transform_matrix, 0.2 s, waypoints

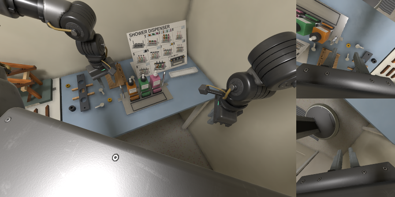R 358 -163 236, 0 0 -100, 100 -4 0, 20. L 420 321 211, 0 0 -100, -79 62 0, 48. Base. Camera 111 20 677, 50 15 -85, 29 -96 0
right matrix: 0.038 0.999 0.002 0.358 0.999 -0.038 0.004 -0.163 0.004 0.002 -1.000 0.236; gripper: 0.020
left matrix: -0.615 -0.788 0.004 0.420 -0.788 0.615 -0.001 0.321 -0.002 -0.003 -1.000 0.211; gripper: 0.048
base: 0.000 0.000 0.000

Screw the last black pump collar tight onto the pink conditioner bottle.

right matrix: 0.038 0.999 0.000 0.361 0.999 -0.038 0.004 -0.164 0.004 0.000 -1.000 0.235
left matrix: -0.615 -0.789 0.001 0.423 -0.789 0.615 0.000 0.321 -0.001 -0.001 -1.000 0.210
base: -0.039 0.000 0.003
